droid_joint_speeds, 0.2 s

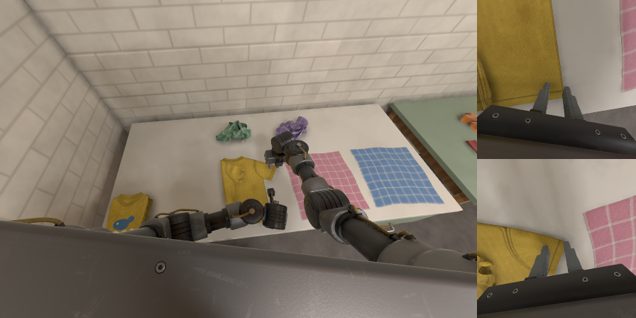R joints 32 -4 -14 51 -24 -80 26, 591 -124 825, 5 1 -100, 20 -98 0, 28. L joints 19 -5 -70 82 -25 -85 87, 339 -101 827, 27 -4 -96, -15 -99 0, 26. Torso joints 915. Base. Head 6 57. Camera 120 7 1598, 54 5 -84, 10 -99 0

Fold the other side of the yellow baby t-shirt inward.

[0.01, 0.01, -0.06, -0.10, 0.05, 0.12, -0.01, 0.74, 0.03, 0.00, -0.08, -0.09, 0.05, 0.09, 0.02, 0.77, 0.000, 0.000, 0.000, 0.00, 0.00, 0.00]
